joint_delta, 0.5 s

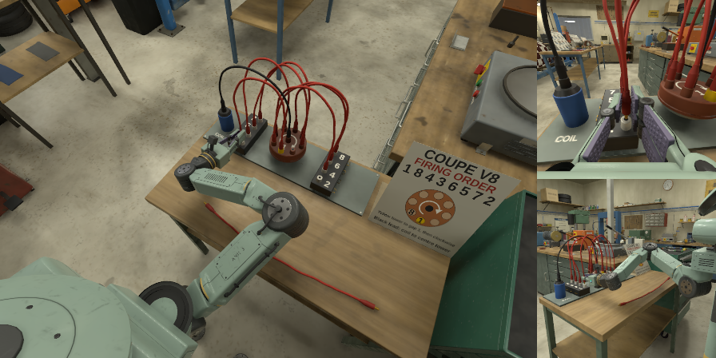R joints 26 111 -99 126 -157 97 111, 785 211 112, 99 -7 -14, -7 -100 0, 14. Torso joints 519. Base. Camera 320 -214 851, 42 27 -86, 53 -85 -1

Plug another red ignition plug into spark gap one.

R490487472498476506517486 T499 B500500500
